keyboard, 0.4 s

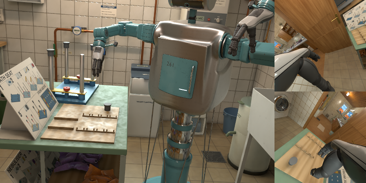R -180 395 1407, 0 100 0, -11 0 -99, 52, tips 15 13 125, 21 80 126, 4 80 125. L 360 137 884, 0 100 0, 81 1 58, 96, tips 15 12 123, 21 -106 124, 4 -106 125. Base. Camera 610, 2 33 94, 100 -8 0

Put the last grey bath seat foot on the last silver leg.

R> d40 f76 s14 q15
